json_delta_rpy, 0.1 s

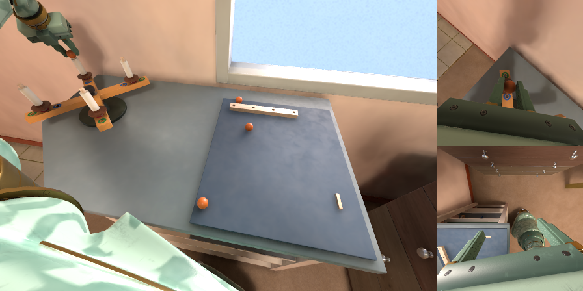R 389 -363 257, 0 1 -100, -84 -54 0, 110. L 452 793 166, 33 32 -89, 74 -67 3, 25. Base. Head 30 52. Camera 170 36 433, 53 31 -79, 50 -87 0

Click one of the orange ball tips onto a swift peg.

{"left": {"grip": 0.12}}
